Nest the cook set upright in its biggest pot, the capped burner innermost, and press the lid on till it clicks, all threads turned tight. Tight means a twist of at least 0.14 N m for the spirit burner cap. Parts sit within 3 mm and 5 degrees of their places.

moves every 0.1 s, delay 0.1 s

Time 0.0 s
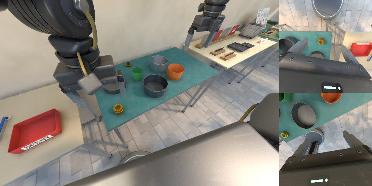C551 R574554365501600500595499530110e599481306 L476559288500600500405500470110e415477268

hold
B500500498
B500500492
B500500483
B500500473
R502500499 B500500464
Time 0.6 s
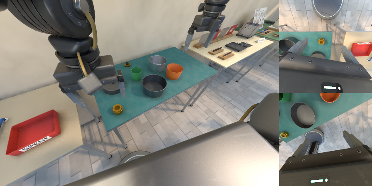C551 R574554365501600500595499530110e600481306 L476559288500600500405500470110e415477268

B500500457
B500500450
R501500500 L501500500 B500500443
B500500435
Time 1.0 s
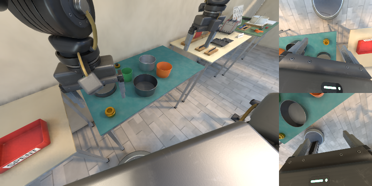C551 R574555365501600500595499530110e601481303 L476559288500600500405500470110e416477270

R501500499 B500500429
B500500424
B500500420
R501499499 B500500417
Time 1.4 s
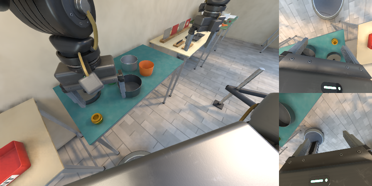C551 R574555364501600500595499530110e600481305 L476559288500600500405500470110e415477268

B500500415
B500500412
B500500411
B500500411
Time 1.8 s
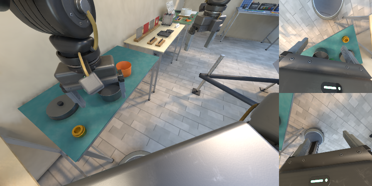C551 R575554364501600500595499530110e603481302 L476559288500600500405500470110e417477271

B500500412
B500500414
B500500417
B500500421
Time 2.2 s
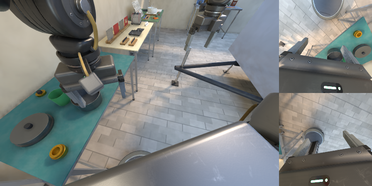C551 R575555364501600500595499530110e602481302 L476559288500600500405500470110e417477271

B500500427
R499500500 B500500433
B500500438
B500500444
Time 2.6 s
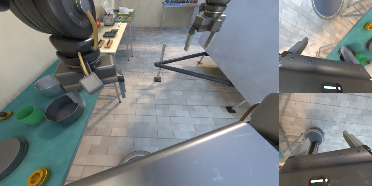C551 R574555364500600500595499530110e600481305 L476559288500600500405500470110e415477268

B500500451
B500500459
R499499500 B500500468
R498499500 B500500477
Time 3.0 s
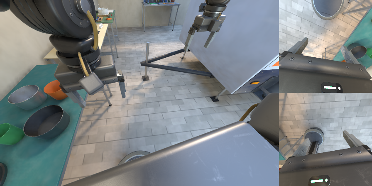C551 R574555364500600500595499530110e600481304 L476559288500600500405500470110e416477269

L498500499 B500500485
R497500500
B504500505
B511500518
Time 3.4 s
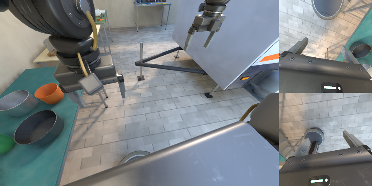C551 R574554365501600500595499530110e599481306 L476559288500600500405500470110e415477268

B519501532
R497501504 L497501503 B527501544
R496501504 B534502555
B540502563
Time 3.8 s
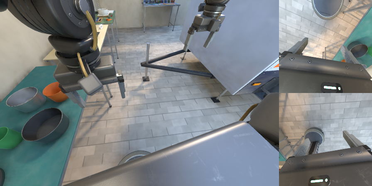C551 R574554365500600501595500530110e599481306 L476559288500600500405500470110e415477268

R498500501 B545503572
B548503575
L498500500 B550504580
R498500500 B551504581
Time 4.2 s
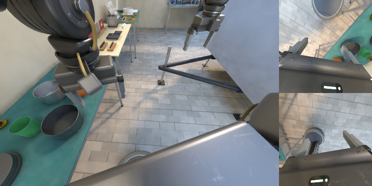C551 R573555365501600500595499530110e598481306 L476559288500600500405500470110e415477268

B550504579
B548503575
B545503572
B540503565
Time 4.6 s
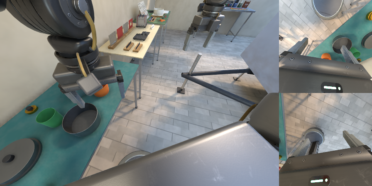C551 R573555365501600500595499530110e599481306 L476559288500600500405500470110e415477267

B535502556
R500499498 B527502542
R502498497 B520501530
L503499497 B511501518
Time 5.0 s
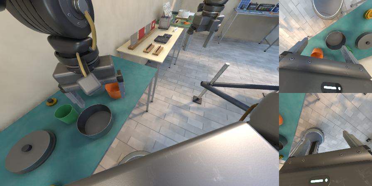C552 R573555365501600500595499530110e599480305 L476559287500600500405500470110e416477267

R504498497
R503499497 L503499498
hold
R500500499
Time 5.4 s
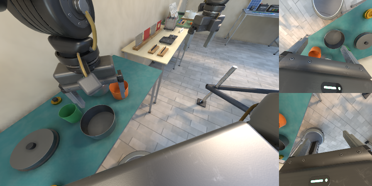C551 R574554365501600500595499530110e599481306 L476559288500600500405500470110e415477268

hold
hold
hold
hold
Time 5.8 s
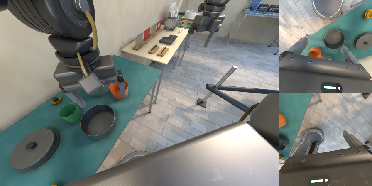C551 R574555365501600500595499530110e599481305 L476559288500600500405500470110e415477268

L495506508500492500460
L489513520500484499460
L482522534500473499460
L478527542501466499460
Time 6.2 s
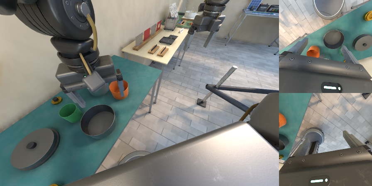C551 R574554365501600500595499530110e599481306 L474561291500600500408500462106e414479270

L475530547501461499460
L474531548502459499460
L474532549502458499460
L474533549502459500474
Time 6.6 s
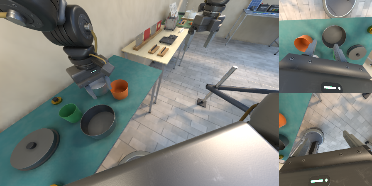C551 R574555365501600500595499530110e599481306 L466572307502600501435502424049e410489278

L474533550502459500500e497527520
L473534550502458500500
L474533550502458500500
L474533548502459500500
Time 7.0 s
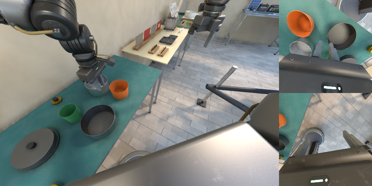C551 R574555365501600500595499530110e599481306 L455586327501600503489503401023e408502287

L474534549503459501500
L474535548503459501500
L475535546502460501500
L477533543502462501500
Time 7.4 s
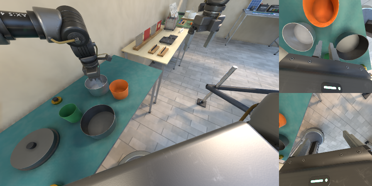C551 R574554365501600500595499530110e599481306 L445598345498600505541505409023e411515295

L482529534502468501500
L487523524502476501500
L494514513501487500500
L498505505501495500500
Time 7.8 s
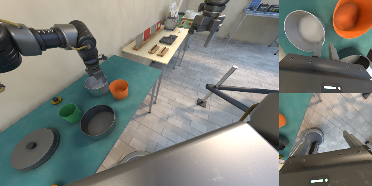C551 R574555365501600500595499530110e599481305 L439608356495600504570507429023e415523300

hold
hold
hold
L500509499
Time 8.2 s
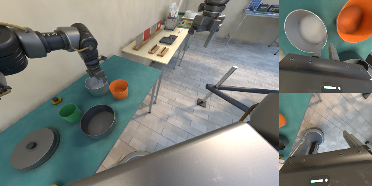C551 R574554365501600500595499530110e599481306 L438609357495600505573507432023e416525301

L500518498
L500524498
L500521499
L500515500
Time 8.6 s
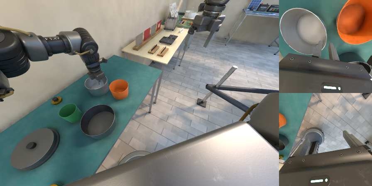C551 R574554365501600500595499530110e599481306 L438616357495600505573507432023e415529301

L500508499
L500503500
hold
hold
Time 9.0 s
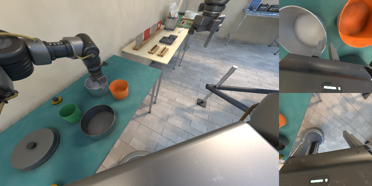C551 R574555365501600500595499530110e599481306 L438619357495600505573507432023e414530302

L500500500500500500478
hold
hold
hold
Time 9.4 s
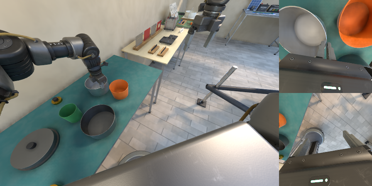C551 R574554365501600500595499530110e599481306 L438619357495600505573507432004e415530302

hold
hold
L500489499500497500500
L501477498500492500500
L503462494501484501500e505469493
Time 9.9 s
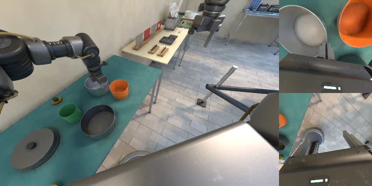C551 R574555365501600500595499530110e599481305 L438615357495600504576507435004e415528301

L506454488500478501500e506460489
L512451478501474501500e505452485
L517456469500473500500e501456483
L521466460500472500500e498460481
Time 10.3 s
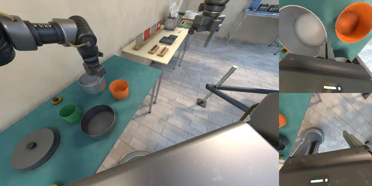C551 R574555365501600500595499530110e599481306 L442599350493600503592507462004e416513296

L523475455500471500500e496469483
L525483451500471500500e497473484
L527489450500472500500e497481488
L527493449500472500500e498486491
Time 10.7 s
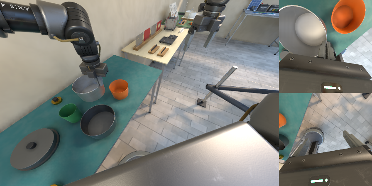C551 R574554365501600500595499530110e599481306 L451591333493600501600507498004e415502290

L528496448500472500500e502486492
L526499450499473500500e505488494
L525502454499474500500
L520506465499479500500
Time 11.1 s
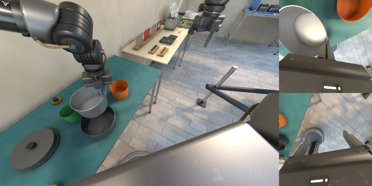C551 R574555365501600500595499530110e599481306 L460591316493600498595507529004e415499288

L513510477500485500500
L506509488
hold
L501500499499500501500
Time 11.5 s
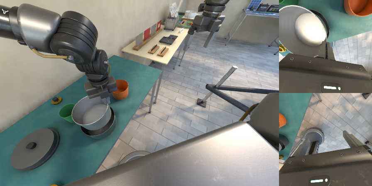C551 R574555365501600500595499530110e599481306 L465594308494600497589507546004e415500289

hold
hold
hold
L499510498
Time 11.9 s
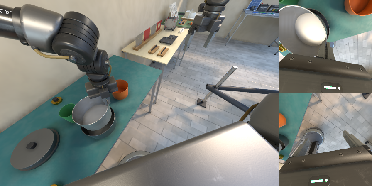C551 R574555365501600500595499530110e599481306 L465594308493600496589508545004e416500289

L498521497
L498533496
L499537499
L500538499
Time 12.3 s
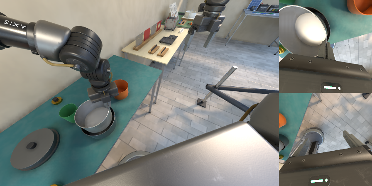C551 R574555365501600500595499530110e599481306 L464602307493600497589507545004e416505292

L500537500
L500529499e505519510
L500521499e504512506
L500512499
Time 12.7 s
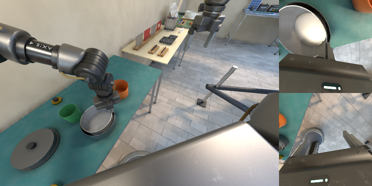C551 R574555365501600500595499530110e599481305 L464615307493600496589507545004e417515297

L500507500
L500503500
hold
hold
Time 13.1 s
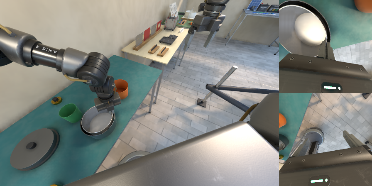C551 R574554365501600500595499530110e599481306 L464618307493600497589508546004e417517298

L500500499500500500510
L500501499500500500507
hold
hold
L500498500
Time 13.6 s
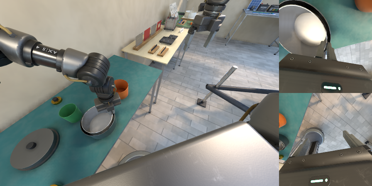C551 R574554365501600500595499530110e599481306 L464618307493600497589508545011e417517298

L500489502
L499480506500500499511
L495478518501500498500
L491483532502499496500
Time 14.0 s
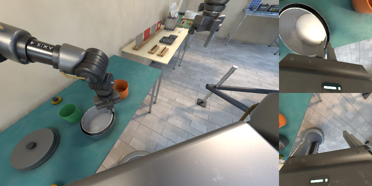C551 R574554365501600500595499530110e599481306 L464613309494600497589507545018e417515297

L488489547503499495500
L486493555503500494500
L485496559503500494500e496504501
L485497559503500495500
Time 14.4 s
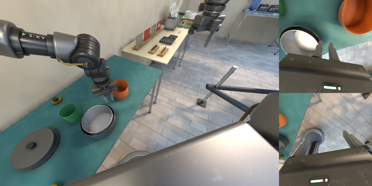C551 R574554365501600500595499530110e599481305 L459609328501600500589499546022e412514296

L485497557503500495500
L487498552503500495500
L490499540503500496500
L493500528
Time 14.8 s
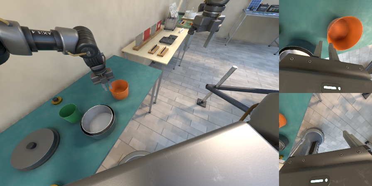C551 R574555365501600500595499530110e599481306 L454609346507600503588493546022e413517297

L496500514502500499500
L499500506
hold
hold
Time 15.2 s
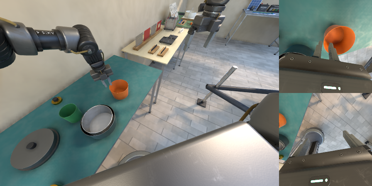C551 R574555365501600500595499530110e599481306 L453609352509600505588490546022e415519298

hold
L500509498
L500518497
L500524497
L500521499
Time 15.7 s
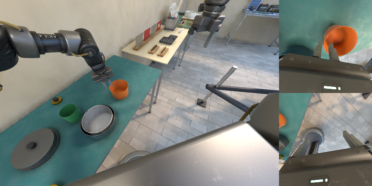C551 R574555365501600500595499530110e599481306 L453613351508600505588490546022e414521299

L500515499
L500508499
hold
hold
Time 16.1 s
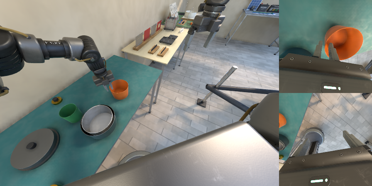C551 R574555365501600500595499530110e599481306 L453618351508600505588490546022e414525300

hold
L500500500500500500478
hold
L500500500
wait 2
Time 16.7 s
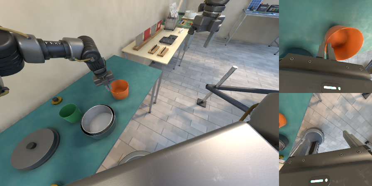C551 R574555365501600500595499530110e599481306 L453618351508600505588490546004e414525300

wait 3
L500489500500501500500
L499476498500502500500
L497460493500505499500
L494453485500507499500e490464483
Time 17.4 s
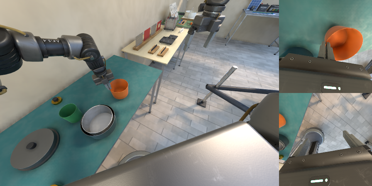C551 R574555365501600500595499530110e599481305 L453613350508600504589490544005e413520298

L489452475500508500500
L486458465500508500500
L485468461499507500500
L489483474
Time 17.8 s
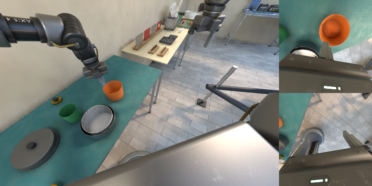C551 R574555365501600500595499530110e599481306 L449596341509599504593490535000e404507289

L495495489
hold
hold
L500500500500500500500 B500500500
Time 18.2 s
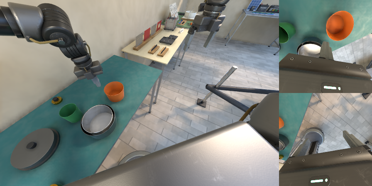C551 R574555365501600500595499530110e599481306 L447593336509600503594490533000e402505287

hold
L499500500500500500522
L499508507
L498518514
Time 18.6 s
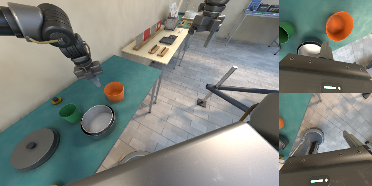C551 R574554365501600500595499530110e599481306 L447593336509599503594490533000e402505287

L496529523
L494534528
L494532526
L495524519
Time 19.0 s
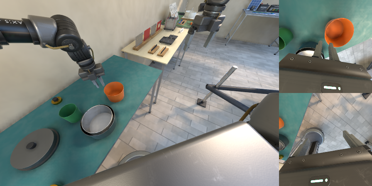C551 R574555365501600500595499530110e599481306 L446602343509600503594490533022e405512292

L498513510
L499505504
hold
hold
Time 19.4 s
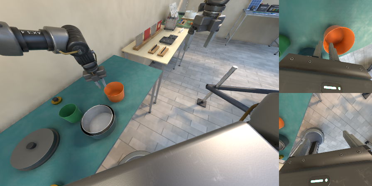C551 R574555365501600500595499530110e599481306 L444608348509600503594490533022e408517295

hold
L500509497
L501517494
L501523493
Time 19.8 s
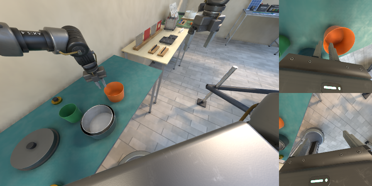C551 R574555365501600500595499530110e599481306 L444610348509600503594490533022e407518295

L500521497
L499515499
L500509500
hold
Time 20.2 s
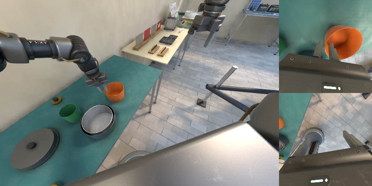C551 R574554365501600500595499530110e599481306 L445617347509600503594490533022e406523297

hold
L500500500
L500500500500500500478
hold
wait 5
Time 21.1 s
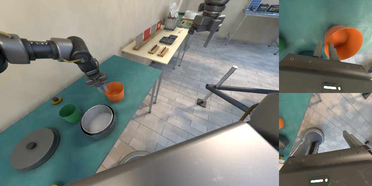C551 R574554365501600500595499530110e599481306 L445618347509600503594490533022e406523297

hold
hold
hold
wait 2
L500487499501501500500
